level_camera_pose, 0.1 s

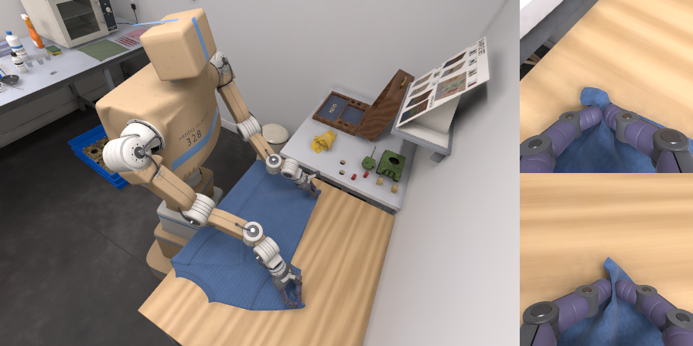R 235 981 273, 56 70 -44, -62 0 -79, 0, tips 0 -3 145, 0 13 146. L 369 979 755, 68 73 5, 8 0 -100, 0, tips 0 5 147, 0 -11 147. Base. Camera 1795, 8 75 66, 99 -10 0
R559745318556570456438500421000t500500500i500500500 L592745439568573505508500400000t500500500i500500500 B500500500

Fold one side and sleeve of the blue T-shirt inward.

R559744318556571456438500422000t500529478i500457469 L592745439568573504507500400000t500466475i500546465
